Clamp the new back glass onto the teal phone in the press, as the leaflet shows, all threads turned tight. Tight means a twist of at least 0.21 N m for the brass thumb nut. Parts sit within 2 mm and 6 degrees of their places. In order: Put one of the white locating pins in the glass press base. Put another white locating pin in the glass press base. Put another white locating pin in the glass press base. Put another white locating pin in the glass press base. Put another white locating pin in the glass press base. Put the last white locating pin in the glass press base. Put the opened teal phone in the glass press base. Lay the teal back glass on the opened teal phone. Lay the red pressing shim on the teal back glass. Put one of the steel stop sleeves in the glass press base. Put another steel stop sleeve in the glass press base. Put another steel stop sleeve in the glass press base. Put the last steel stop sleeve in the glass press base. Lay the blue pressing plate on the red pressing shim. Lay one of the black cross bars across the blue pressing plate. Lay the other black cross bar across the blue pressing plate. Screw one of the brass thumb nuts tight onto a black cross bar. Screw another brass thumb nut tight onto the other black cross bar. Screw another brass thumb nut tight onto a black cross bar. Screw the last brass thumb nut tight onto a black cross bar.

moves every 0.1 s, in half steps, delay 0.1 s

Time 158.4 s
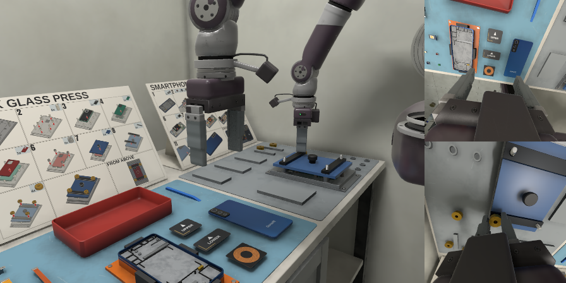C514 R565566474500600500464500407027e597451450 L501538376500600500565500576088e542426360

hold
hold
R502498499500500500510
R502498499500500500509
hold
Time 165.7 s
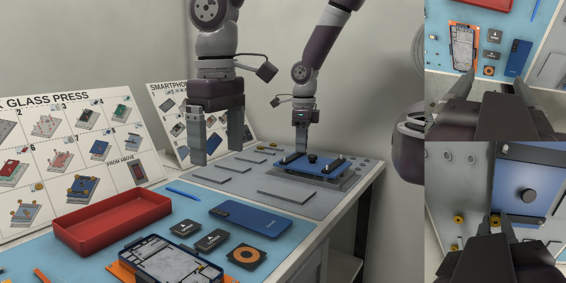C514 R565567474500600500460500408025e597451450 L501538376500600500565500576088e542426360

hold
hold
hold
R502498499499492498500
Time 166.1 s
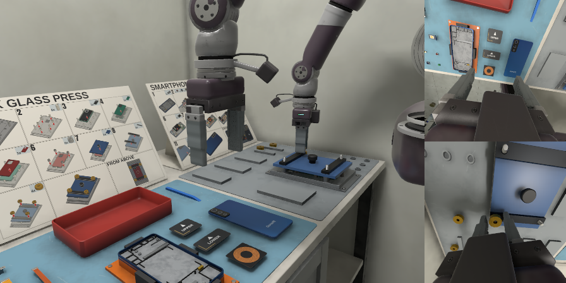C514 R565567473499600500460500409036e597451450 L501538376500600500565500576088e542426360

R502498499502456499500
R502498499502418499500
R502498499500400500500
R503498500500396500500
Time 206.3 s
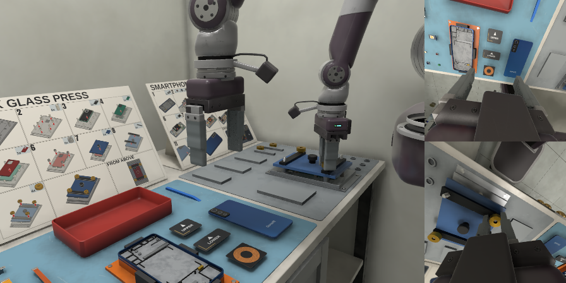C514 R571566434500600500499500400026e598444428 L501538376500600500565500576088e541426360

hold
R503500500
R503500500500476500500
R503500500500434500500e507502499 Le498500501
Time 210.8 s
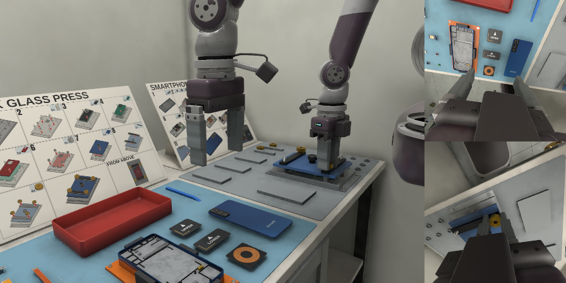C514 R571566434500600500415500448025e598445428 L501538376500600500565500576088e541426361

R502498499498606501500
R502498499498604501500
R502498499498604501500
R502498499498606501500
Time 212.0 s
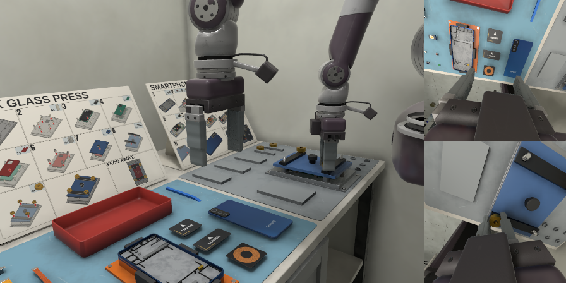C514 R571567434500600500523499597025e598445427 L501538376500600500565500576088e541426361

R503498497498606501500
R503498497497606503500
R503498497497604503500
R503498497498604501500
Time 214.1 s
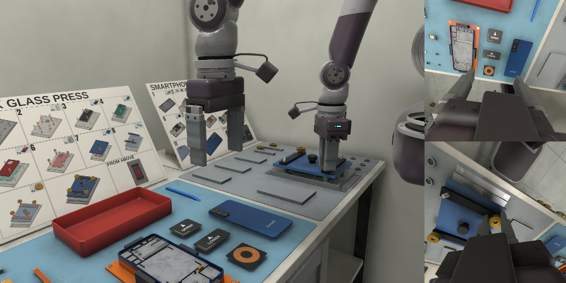C514 R571567434500600500499500400036e597445428 L501538376500600500565500576088e541426361

R504498499500500500500
R504498499500476500500
R503500500500434500500
R503500500501406502500
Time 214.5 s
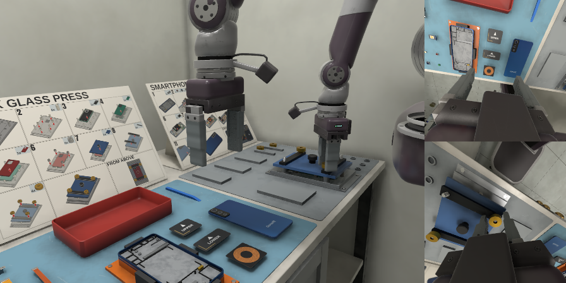C514 R571567434500600500506500400036e597444428 L500538376500600500565500576088e541426361

R502498499503396500500
R502498499503394500500e507502496 Le500498500
R502498499500394500500
R503498500500396500500
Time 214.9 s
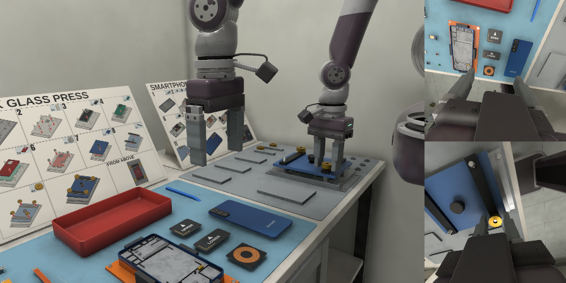C514 R571567434500600501571500430036e598445428 L500538376500600500565500576088e541426361

R503500500500396500500
R503500500502396499500
R503498500502396499500
R502498499500394500500
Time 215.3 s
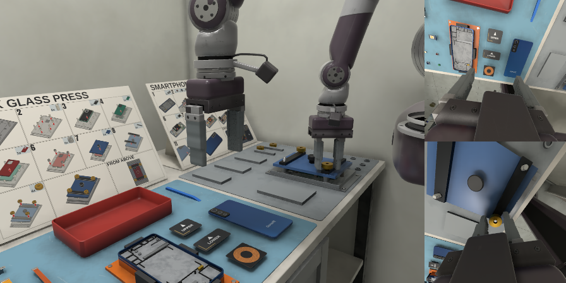C514 R571567434500600500600500501036e598445428 L500538376500600500565500576088e541426361

R502498499500394500500
R503498500501396502500
R503498500501396502500
R504498499502394499500
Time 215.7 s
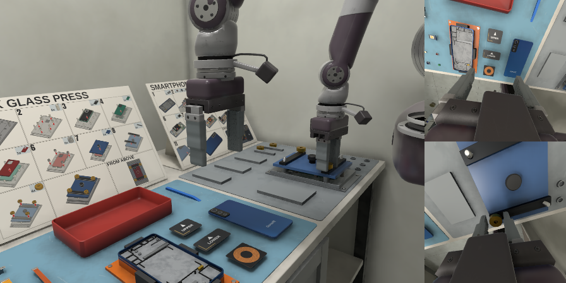C514 R571567434500600500570500571036e598445428 L500538376500600500565500576088e541426361

R503498500502394499500
R502500499501396502500
R502500499501396502500
R503498500502396499500
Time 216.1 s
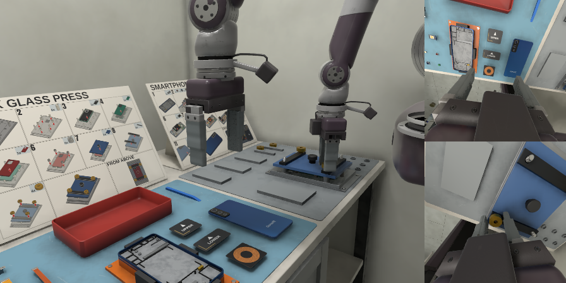C514 R571567434500600500499500600036e598445428 L500538376500600500565500576088e541426361

R503498500502394499500
R503498500501394502500
R503498500501396502500
R503498500503396500500
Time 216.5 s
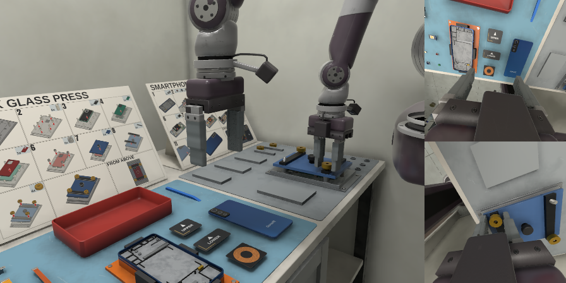C514 R571567434500600500429500570036e598445428 L500538376500600500565500576088e541426361

R502498499502394499500
R502500499502394499500
R503500500501396502500
R503498500501396502500
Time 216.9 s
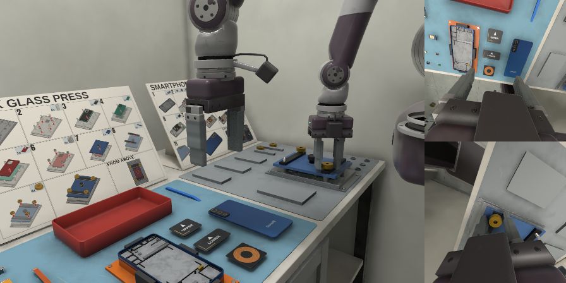C514 R571567434500600500400500499036e597445428 L501538376500600500565500576088e541426361

R503498500500394500500e507502499 Le500500500
R502498499500418500500
R503498500500462500500
R503498500500490500500
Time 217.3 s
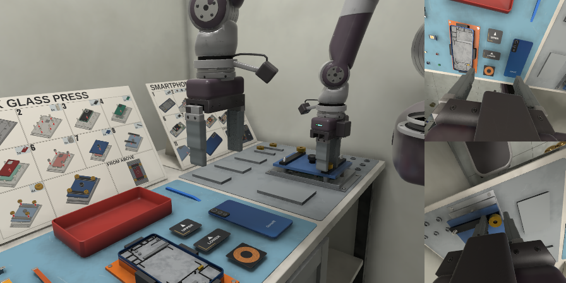C514 R571567434500600500426500433036e598445428 L501538376500600500565500576088e541426361

hold
hold
R504500499501502502480
hold
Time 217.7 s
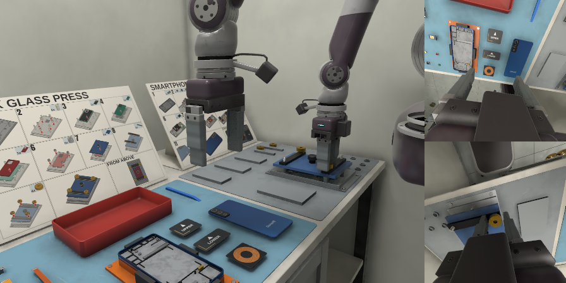C514 R571567434500600500429500430036e598445428 L500538376500600500565500576088e541426361

R503498497500500500500
hold
R503498497500524500500
R503498497500566500500
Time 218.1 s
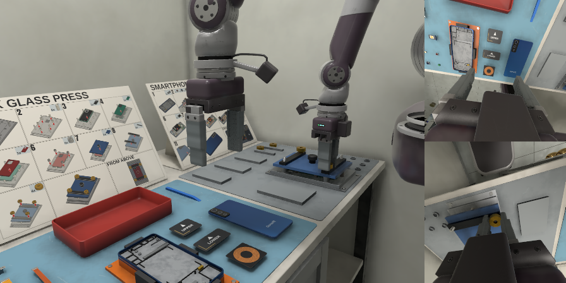C514 R571567434500600500429500430025e598445428 L501538376500600500565500576088e541426361

R503500497497594500500
R503500497497604500500
R503500497498606501500
R503498497498606501500
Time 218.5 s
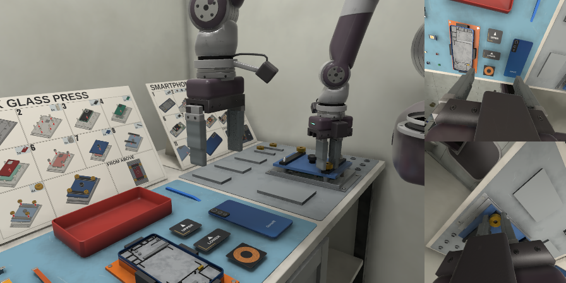C514 R571567434500600500401500483025e598445428 L501538376500600500565500576088e541426361

R503498497498606501500
R503498497498606501500
R502498499498606501500
R502498499497606503500
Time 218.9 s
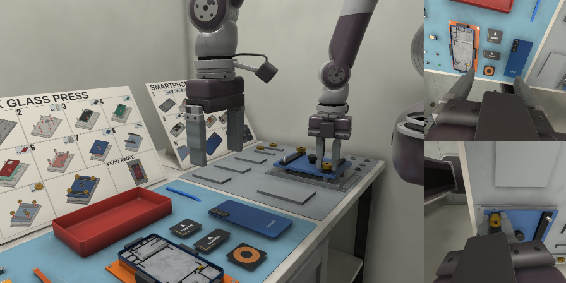C514 R571567434500600501419500558025e598445427 L500538376500600500565500576088e541426361

R502498499497604503500
R502500499498604501500
R502498499498604501500
R502498499498606501500
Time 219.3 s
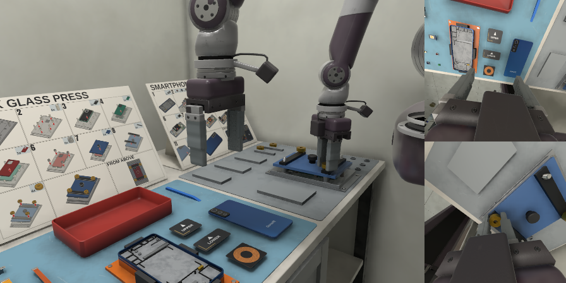C514 R571567434500600500483500599025e597445428 L501538376500600500565500576088e541426361

R502498499498606501500
R502498499498604501500
R502498499497604503500
R502498499497606503500
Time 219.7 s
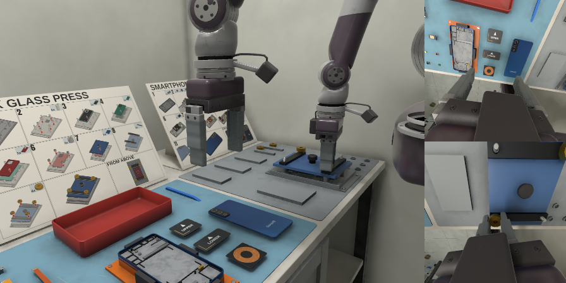C514 R571567434501600501558499581025e597445428 L501538376500600500565500576088e541426361

R502500499498606501500e507502499 Le499500498
R502500499498604501500
R502500499498604501500
R502500499497606503500
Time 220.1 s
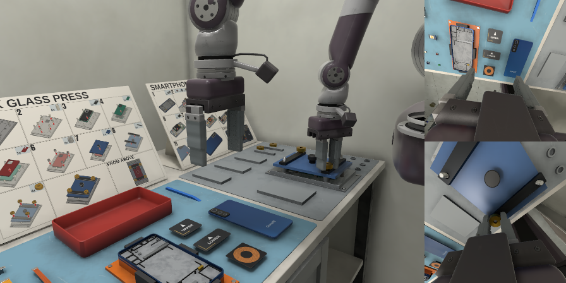C514 R571567434501600501599499517025e598445428 L501538376500600500565500576088e541426361

R502500499498606504500
R502500499500604503500
R502500499498604501500
R502500499498606501500
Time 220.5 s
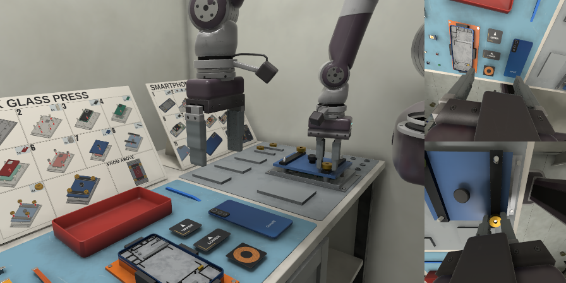C514 R571567434500600500582500442025e598445428 L501538376500600500565500576088e541426361

R502500499498606501500
R502500499498604501500
R503500497498580501500
R503498497500540500500
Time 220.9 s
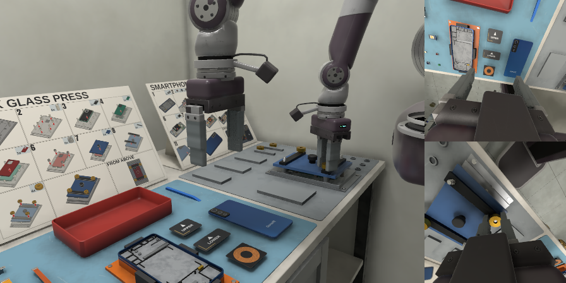C514 R571567434500600500517500401025e597445428 L501538376500600500565500576088e541426361

hold
hold
R503498497500500500500
R503498497500500500511
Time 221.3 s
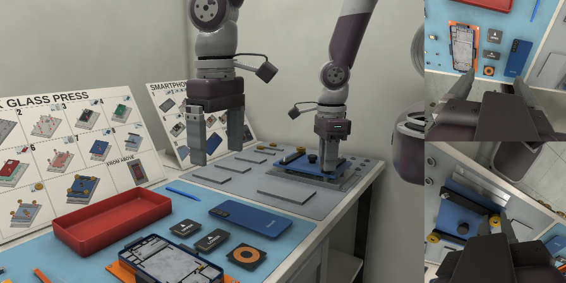C514 R571567434500600500499500400025e597445428 L501538376500600500565500576088e541426361

hold
hold
hold
R501500502500476500500
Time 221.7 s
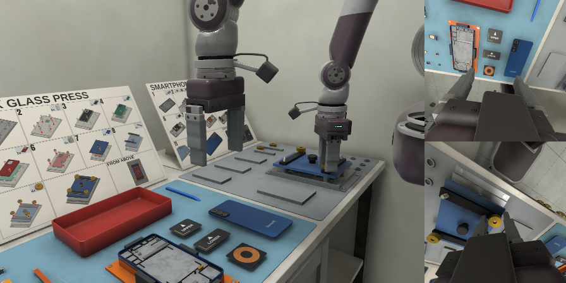C514 R571567434500600500499500400036e597445428 L501538376500600500565500576088e541426361

R501500502500434500500
R503498500501406502500
R503498500501396502500
R503498500500394500500
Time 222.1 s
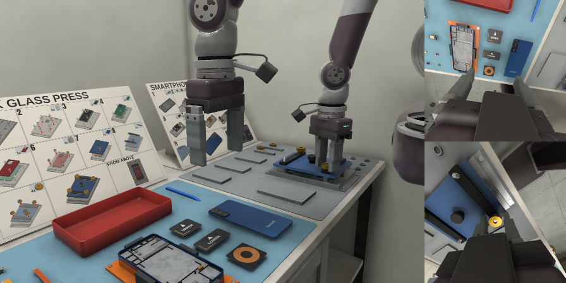C514 R571567434500600500548500412036e597445428 L500538376500600500565500576088e541426361

R503500500500396500500
R502500499500396500500
R502498499502394499500
R503498500503394500500e507502496 Le500500500
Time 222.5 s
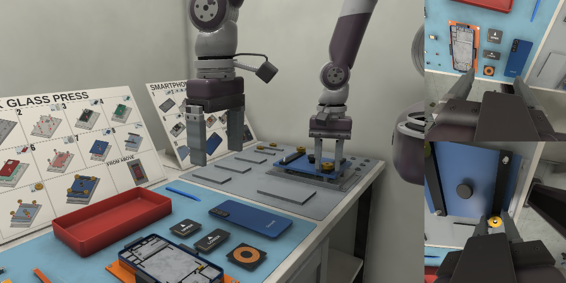C514 R571567434500600500596500472036e597445428 L500538376500600500565500576088e541426361

R503498500501396502500
R504498499500396500500
R504500499502394499500
R503500500502396499500
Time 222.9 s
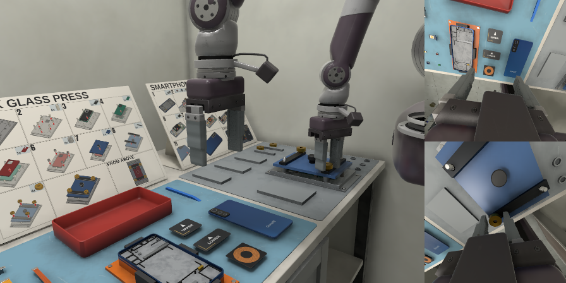C514 R571567434500600500588500548036e598445428 L501538376500600500565500576088e541426361

R500498500500396500500
R502498499500394500500
R503498500503394500500
R503498500503394500500
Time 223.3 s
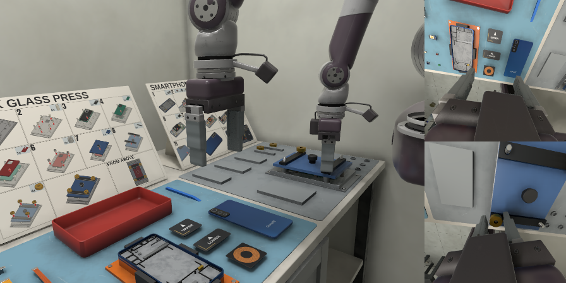C514 R571567434500600500528500596036e598445428 L500538376500600500565500576088e541426361

R503498500500396500500
R503500500500396500500
R503500500503396500500
R502498499503418500500
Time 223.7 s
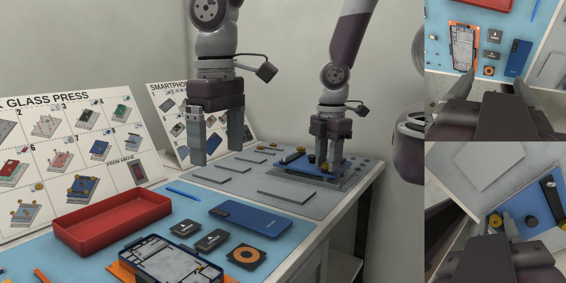C514 R571567434500600500452500588036e598445428 L500538376500600500565500576088e541426361

R502498499500460500500
hold
hold
hold
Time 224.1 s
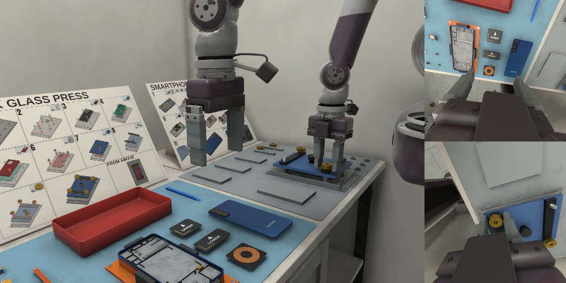C514 R571567434500600500430500571036e597445428 L501538376500600500565500576088e541426361

R503498500500500500480
hold
hold
hold
R503498500500526500500
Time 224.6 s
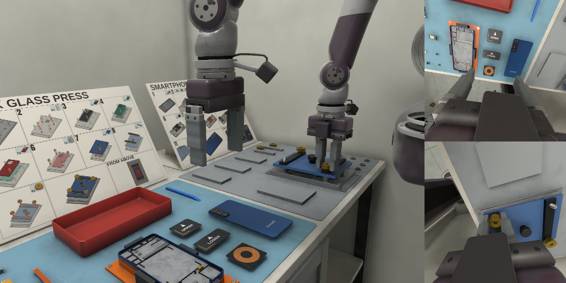C514 R571567434500600500430500571025e597445428 L500538376500600500565500576088e541426361

R503498500500570500500
R504498499500600500500
R504498499498610501500
R504498499498610501500
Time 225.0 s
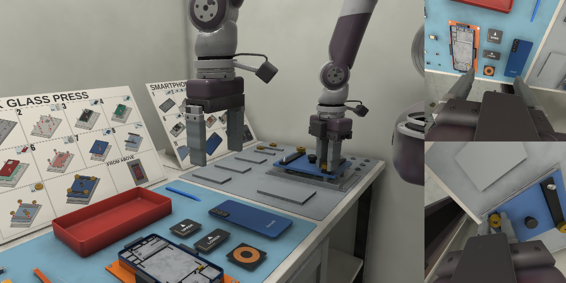C514 R571567434500600500467500594025e597445428 L500538376500600500565500576088e541426361

R504498499498610501500e504502499
R503498497498612501500
R503498497498612501500
R503498497498612501500
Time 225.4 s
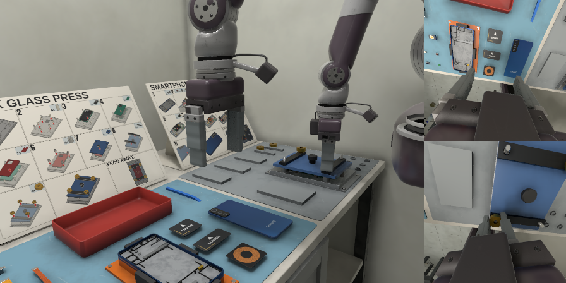C514 R571567434500600501548499588025e598445428 L500538376500600500565500576088e541426360

R503498497497612503500
R503498497497612503500
R503498497497612503500
R503498497498612501500
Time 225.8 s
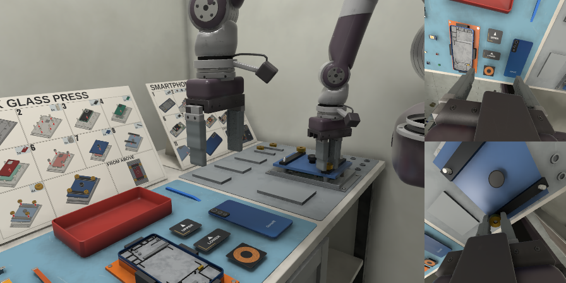C514 R571567434500600501597500524025e597445428 L500538376500600500565500576088e541426360

R503498497498612501500
R503498497498602501500
R503498497498588501500
R502498499498574501500
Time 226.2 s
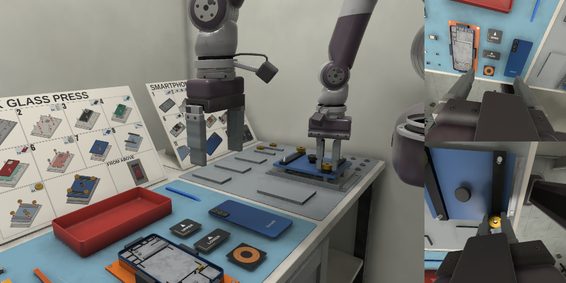C514 R571567434501600500585500447025e597445428 L501538376500600500565500576088e541426360

R502498499498560501500
R502498499498540501500
R502498499500520503500
hold
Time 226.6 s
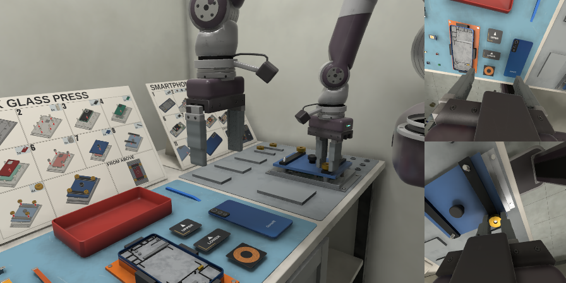C514 R571567434500600500555500416025e597445428 L501538376500600500565500576088e541426360

R502498499500504500500
hold
hold
R502498499500518500500
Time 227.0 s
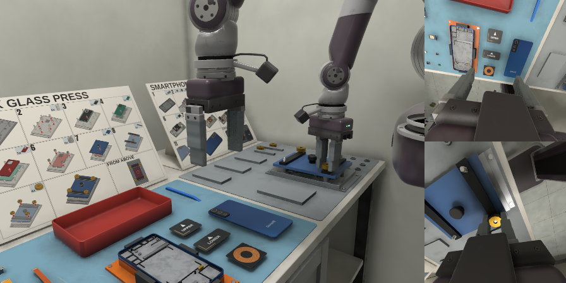C514 R571567434500600500553500415025e597445428 L501538376500600500565500576088e541426360

R502498499500530500500
R502498499500524500500
hold
hold
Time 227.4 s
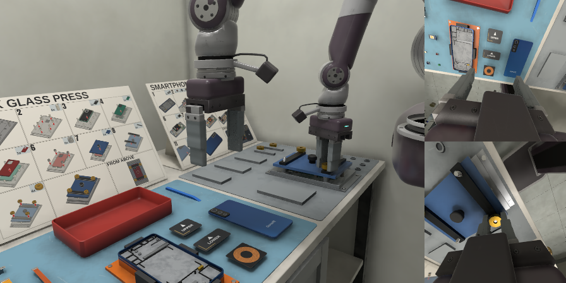C514 R571567434500600500542500409026e597445428 L501538376500600500565500576088e541426360

R503498497500504500515
hold
R503498500
hold
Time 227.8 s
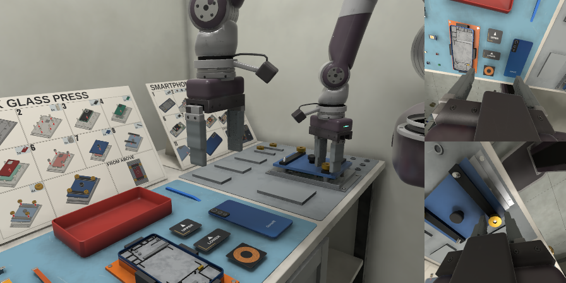C514 R571567434500600500540500408041e597445428 L501538376500600500565500576088e541426360

R501496502
R503480503501498502500
R501462514500490500500
R495462548500468500500
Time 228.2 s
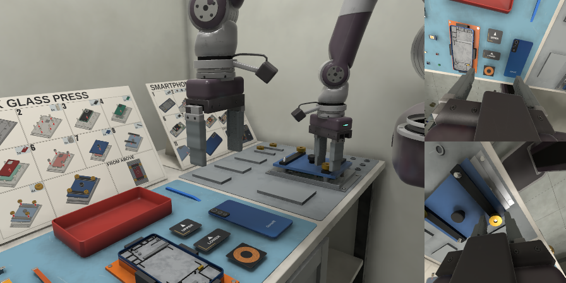C514 R571565434500600500540500409041e598444428 L500538376500600500565500576088e541426360

R490472583502446499500
R487484604503432497500
R485490611503428497500
R486494612503426497500
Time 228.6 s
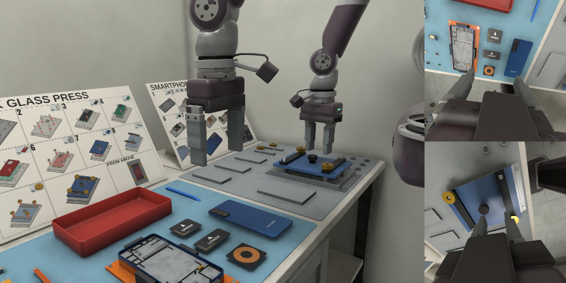C514 R568559449500600500569500428041e601441435 L501538376500600500565500576088e541426360

R486496612506426498500
R486498612507426499500
R485500611506426501500
R485504611506426501500
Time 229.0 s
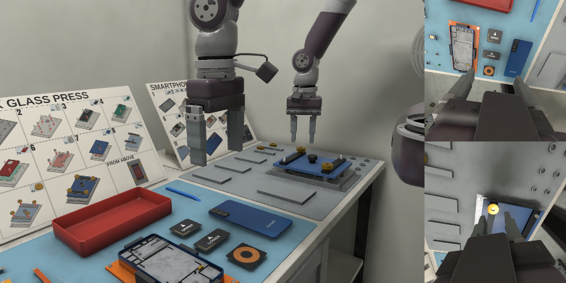C514 R564559473501600502597500474041e599446447 L501538376500600500565500576088e541426360

R484506614506426501500
R483508612506426501500
R483512609506426501500
R483516609506426501500
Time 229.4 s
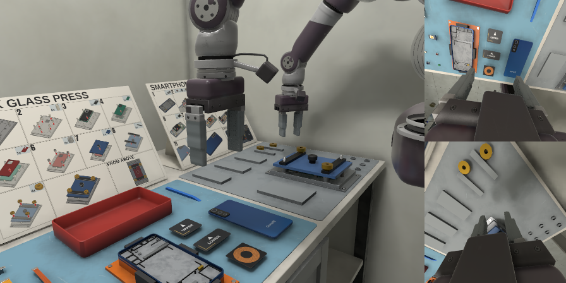C514 R560560497498600503596501529041e597454460 L501538376500600500565500576088e541426360

R484520606506430501500
R486524594504438502500
R489526576504448502500
R492526553504464502500
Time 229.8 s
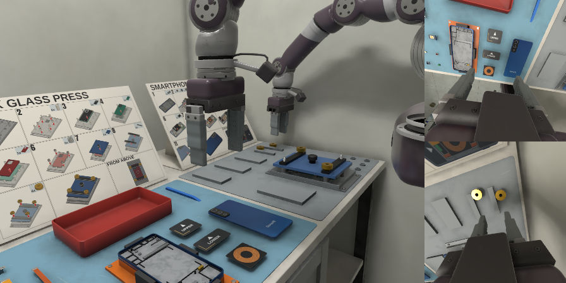C514 R556564519496600503570501572041e596468472 L501538376500600500565500576088e542426360

R495526535504476502500
R497520518503486503500
R498514507
R501508502503498500500
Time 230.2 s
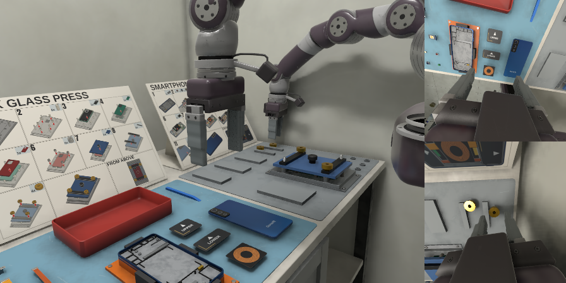C514 R555570527494600503554501584041e595478477 L501538376500600500565500576088e542426360

R503504500
hold
hold
hold
